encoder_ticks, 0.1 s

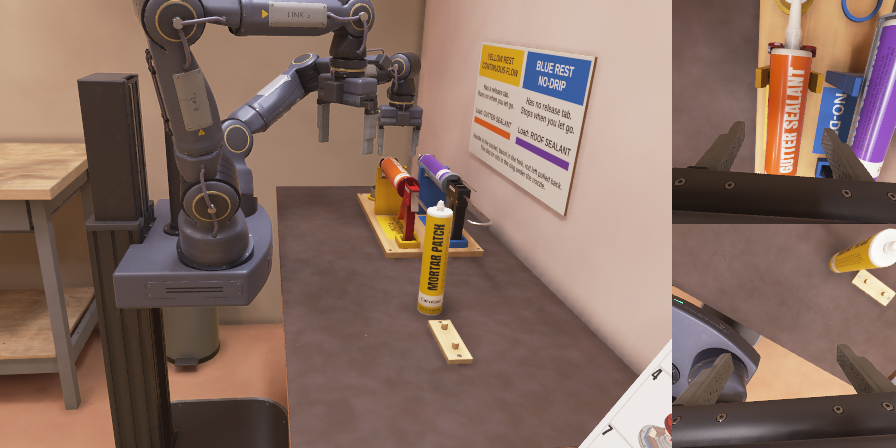R joints -8 -6 13 103 -17 90 165, 318 -205 333, 0 0 -100, 60 -80 0, 110. L joints 31 50 75 80 116 -99 -49, 517 208 218, -1 3 -100, 100 1 -1, 81. Torso joints 540. Base. Camera 182 -1223 559, 11 93 -36, 99 -11 4
1962,1982,2200,3215,1851,3075,3920,110,2405,2618,2896,2956,3367,917,1489,81,540,0,0,2048

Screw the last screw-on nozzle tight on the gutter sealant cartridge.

1962,1981,2199,3215,1851,3076,3919,110,2383,2566,2888,2934,3407,885,1476,110,540,0,0,2048
